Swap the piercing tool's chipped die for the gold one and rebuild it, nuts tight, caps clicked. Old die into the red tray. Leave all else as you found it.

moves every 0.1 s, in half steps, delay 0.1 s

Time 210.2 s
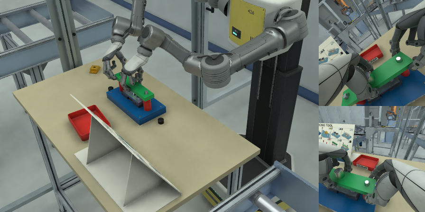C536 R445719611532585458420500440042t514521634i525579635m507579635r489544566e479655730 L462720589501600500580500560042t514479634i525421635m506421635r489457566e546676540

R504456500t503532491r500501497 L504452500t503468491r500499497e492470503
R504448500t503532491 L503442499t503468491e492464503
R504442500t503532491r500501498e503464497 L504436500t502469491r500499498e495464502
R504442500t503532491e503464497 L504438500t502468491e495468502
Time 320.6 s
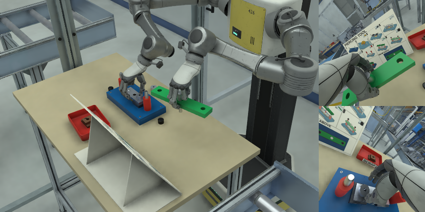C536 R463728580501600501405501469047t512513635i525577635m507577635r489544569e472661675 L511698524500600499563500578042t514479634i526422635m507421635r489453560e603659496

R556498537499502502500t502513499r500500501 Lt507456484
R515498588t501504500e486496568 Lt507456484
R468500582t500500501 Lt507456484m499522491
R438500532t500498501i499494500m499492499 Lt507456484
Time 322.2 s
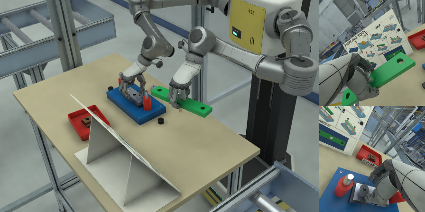C536 R463728580501600501405501469046t512514635i525576635m507576635r489543571e472662675 L511698524500600499563500578042t514479634i526422635m507422635r489453560e603659497

R556500537t502512499e497502518
R512500589t501503500
R466496581
R437500533t500498500m499492498
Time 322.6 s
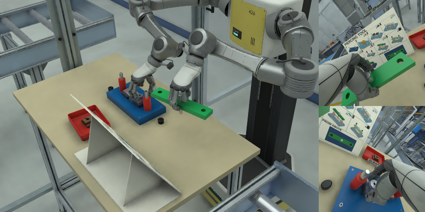C536 R471728584499600500405499469040t515526634i527584636m507580636r489543571e471662680 L511698523500600500563500578042t514479634i526422635m507422635r489453560e603658496

R449498467t500499500i499494499m500498500
R489498418i500499500e513502423
R536498424
R569496471t502511499
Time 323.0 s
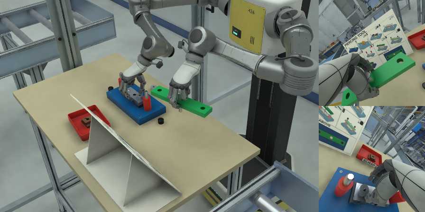C536 R464729580501600501405501469045t513514635i526576635m507576635r489543571e472662675 L511698524500600499563500578042t514479634i526422635m507422635r489453560e603658496

R556498537t502512499
R515496588t501503500e486496568
R468498582t500500501m499497499e487492572
R437502533t500498500m499491498e494496532
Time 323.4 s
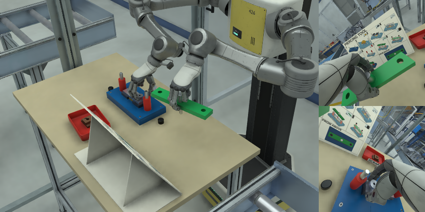C536 R473728581499600499405499469040t515526634i527582636m508584637r489543571e471662676 L511698523500600500563500578042t514479634i526422635m507422635r489453560e603658496

R447498466i498493499m500498500e503500471
R488496416i500499500m500500501e512506419
R536498426m500501500e515506424
R571496472t502512500
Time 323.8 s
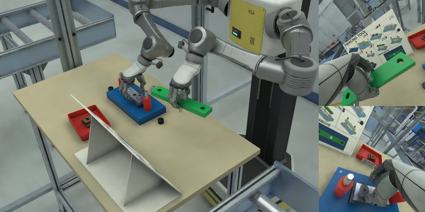C536 R463729580501600501405501469046t513514635i525576635m507576636r489543571e472661675 L511698524500600499563500578042t514479634i526422635m507422635r489453560e603659497

R556500537t502512500
R515498588t501503500
R468498582
R437500533t500498500i498495499m499491498e494492532
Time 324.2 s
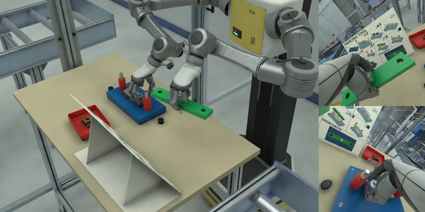C536 R472728584499600500405499469040t515526634i528585637m507580636r489543571e471662680 L511698523500600500563500578042t514479634i526422635m507422635r489453560e603658496

R447498466i498493499m500498500
R488498416i499499500
R536496424m500501500
R571496472t502512499i500501500
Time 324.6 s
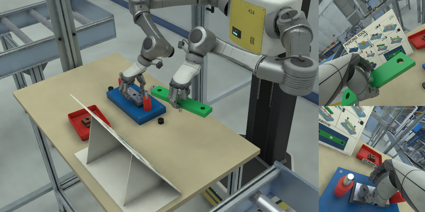C536 R463729580501600501405501469046t512514635i525576635m507576635r489543571e472662675 L511698524500600499563500578042t514479634i526422635m507422635r489453560e603659497

R556498537t502512499e497502514
R515498588t501503499e487494570
R468498582e487492572
R437502533t500498500m499491498e494498532
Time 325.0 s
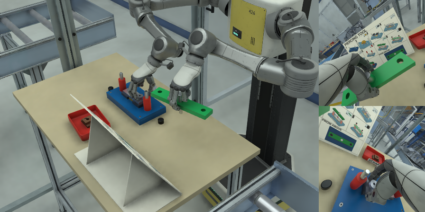C536 R473728581499600499405499469040t515527634i527582636m508584637r489543571e471662675 L511698523500600500563500578042t514479634i526422635m507422635r489453560e603658496

R440496489i499493499m500498500
R466498482i500498500
hold
Ri500501500
